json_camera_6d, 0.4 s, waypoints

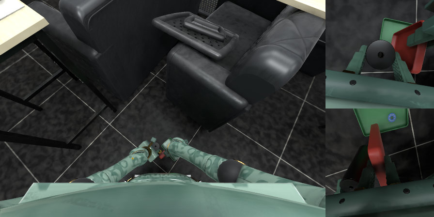R 30 270 825, -19 39 90, 64 74 -19, 19. L -47 244 831, 34 4 94, 65 72 -27, 49. Base. Head 0 69. Camera 1047, 0 -36 -93
{"right": {"position": [0.030, 0.270, 0.825], "rotation": [0.742, -0.541, 0.396, 0.642, 0.743, -0.188], "gripper": 0.019}, "left": {"position": [-0.047, 0.244, 0.831], "rotation": [0.683, -0.697, -0.218, 0.646, 0.716, -0.266], "gripper": 0.049}, "base": [0.000, 0.000, 0.000], "head": [0.001, 1.198]}

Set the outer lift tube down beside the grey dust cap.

{"right": {"position": [0.029, 0.269, 0.825], "rotation": [0.743, -0.539, 0.398, 0.638, 0.750, -0.175], "gripper": 0.000}, "left": {"position": [-0.047, 0.244, 0.829], "rotation": [0.680, -0.700, -0.219, 0.645, 0.713, -0.275], "gripper": 0.039}, "base": [0.010, -0.004, -0.031], "head": [0.001, 1.198]}
